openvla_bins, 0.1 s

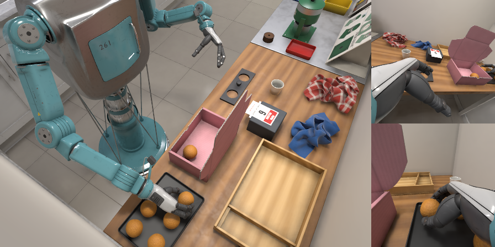R -1 261 882, 65 19 74, 51 62 -60, 48, tips 15 15 125, 21 78 126, 4 79 125. L 92 -280 1119, -39 92 6, -91 -40 13, 96, tips 15 12 123, 21 -106 124, 4 -106 125. Base. Camera 909, -1 -57 -82

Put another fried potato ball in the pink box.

126 115 117 132 121 130 87 128 128 128 128 128 128 128 128 128 128 128 128 128 128 128 255 128 128 128 128 128 128 128 128 128 128 128 128
